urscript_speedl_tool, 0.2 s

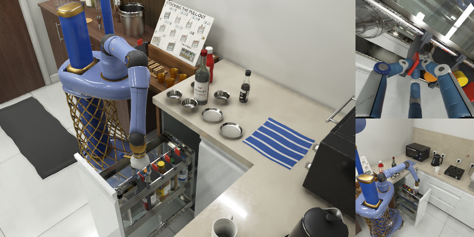R -168 1186 976, 0 100 0, 72 0 70, 2, tips 0 -12 146, 5 5 146, -6 5 145. Base. Camera 1480, 0 65 76, 100 -1 0

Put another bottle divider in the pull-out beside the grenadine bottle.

speedl(in_tool([0.001, 0.000, 0.004, 0.00, 0.01, 0.02]), a=5)
rq_move(255)
set_thumb([0.000, -0.009, 0.006])
set_index([0.004, 0.003, 0.007])
set_middle([-0.009, 0.007, 0.010])
set_base([0.000, 0.000, 0.00])
